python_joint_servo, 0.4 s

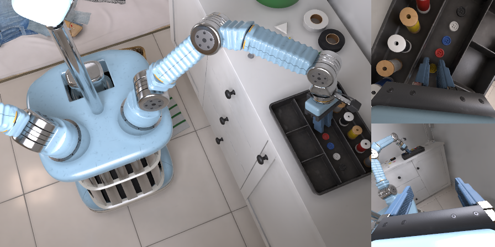R joints -34 -15 -58 97 46 91 90, 384 -313 127, 34 91 -23, 92 -37 -12, 94. L joints 79 11 47 67 -17 73 159, 426 621 24, 36 11 -92, 29 -96 0, 20. Torso joints 252. Camera 690 81 1084, -36 14 -92, 37 93 0
right.servo_j([-0.589, -0.254, -1.012, 1.692, 0.798, 1.580, 1.570])
right.gripper.move(0.094)
left.servo_j([1.375, 0.187, 0.820, 1.162, -0.289, 1.274, 2.771])
left.gripper.move(0.020)
torso.move(0.252)

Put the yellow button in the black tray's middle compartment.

left.servo_j([1.375, 0.186, 0.818, 1.167, -0.288, 1.271, 2.771])
left.gripper.move(0.035)
